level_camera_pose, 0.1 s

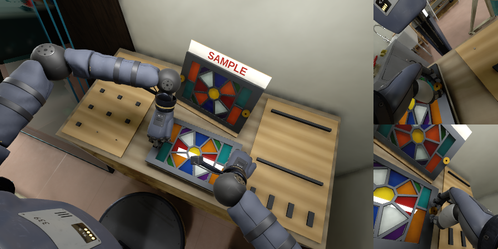R 130 664 151, -1 100 0, 58 0 82, 16, tips 14 30 124, 24 62 125, 6 61 125, -10 43 56, -22 41 51. L -113 664 261, 0 100 0, 34 0 94, 16, tips 16 -30 124, 23 -61 125, 6 -61 125, -10 -43 56, -22 -42 51. Base. Camera 708, -2 91 42, 100 3 0
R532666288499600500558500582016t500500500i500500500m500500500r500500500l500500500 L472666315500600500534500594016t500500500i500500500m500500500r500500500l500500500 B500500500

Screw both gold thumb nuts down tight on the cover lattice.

R532666288500600500557500582002t503515496i499494498m500493497r500499500 L472666315500600500534500594001t499485495i499507498m500507497l501500500
